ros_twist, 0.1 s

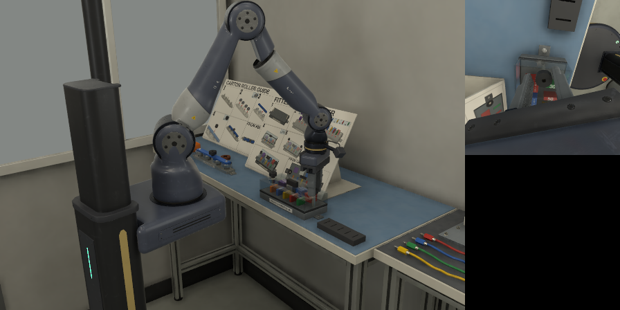R 391 -231 83, -1 0 -100, -96 -27 1, 33. Base. Camera -637 -1034 636, 63 71 -32, 74 -67 -3

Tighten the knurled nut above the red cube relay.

twist: {linear: {x: 0.005, y: 0.011, z: 0.004}, angular: {x: 0.09, y: -0.03, z: 2.08}}
gripper: {position: 0.033}
cmd_vel: {linear: {x: 0.000, y: 0.000}, angular: {z: 0.00}}
